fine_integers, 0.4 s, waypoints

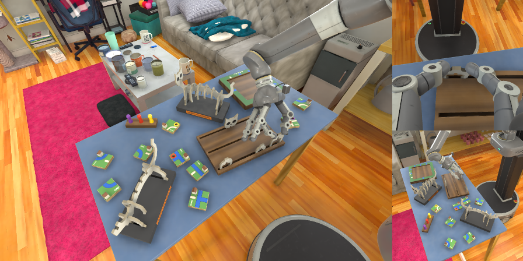R 493 -8 88, -75 13 -64, 14 99 4, 25, tips 0 -25 176, 30 125 157, 0 23 178, -30 125 157. Camera 255 455 638, 56 -29 -77, -50 -86 -4
49332,-823,8756,-1372,-22677,-1166,2498,0,-2505,17594,3034,12495,15672,0,2323,17833,-3034,12474,15675

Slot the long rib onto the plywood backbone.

49358,-920,8758,-1391,-22694,-1195,1280,0,-1865,17594,3034,12542,15645,0,1565,17837,-3034,12493,15658
